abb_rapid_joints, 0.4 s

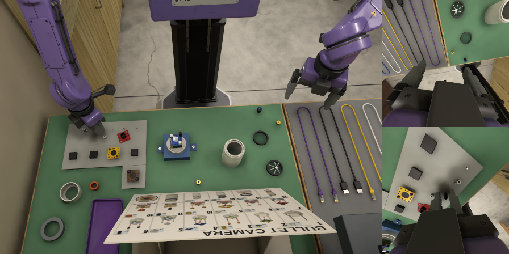R joints 141 20 -10 117 -16 -27 53, 418 -357 29, 0 0 -100, -71 -70 0, 23. L joints 145 52 35 119 -42 -84 48, 441 252 174, 0 0 -100, -39 -92 0, 94. Torso joints 766. Base. Camera 833 -86 796, -46 3 -89, 6 100 0
T_ROB_R: MoveAbsJ [141.5,19.6,-9.9,116.8,-15.8,-27.0,53.0], vmax, fine, tool0;
T_ROB_R: g_MoveTo 22.9;
T_ROB_L: MoveAbsJ [144.6,52.3,34.8,118.5,-41.9,-83.7,48.1], vmax, fine, tool0;
T_ROB_L: g_MoveTo 94.0;
Set_torso [765.9];
Set_base [0.0,0.0,0.0];

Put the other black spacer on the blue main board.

T_ROB_R: MoveAbsJ [141.4,18.9,-10.0,117.2,-16.1,-25.8,53.2], vmax, fine, tool0;
T_ROB_R: g_MoveTo 6.9;
Set_base [-0.1,0.0,0.0];
